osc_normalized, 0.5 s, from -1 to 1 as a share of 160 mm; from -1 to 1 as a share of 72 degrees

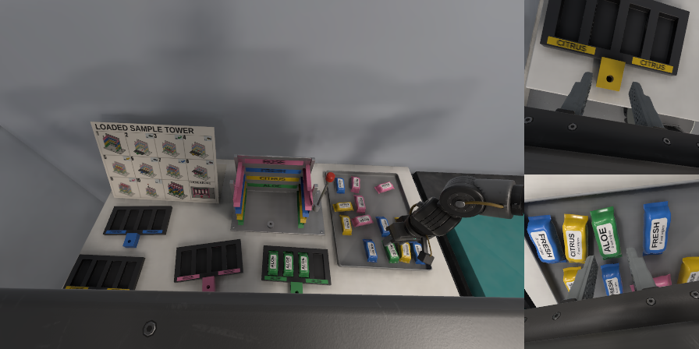R 346 -428 56, 0 0 -100, -10 100 0, 40. L 144 512 53, 50 -1 -86, -2 -100 0, 50. Base. Head 1 56. Camera 121 1 772, 56 1 -83, 2 -100 0

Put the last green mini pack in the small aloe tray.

[0.002, -0.004, -0.028, 0.002, 0.001, -0.012, 0.27, 0.000, 0.000, 0.000, 0.000, 0.000, 0.000, 0.09, 0.000, 0.000, 0.000, 0.000, 0.000]
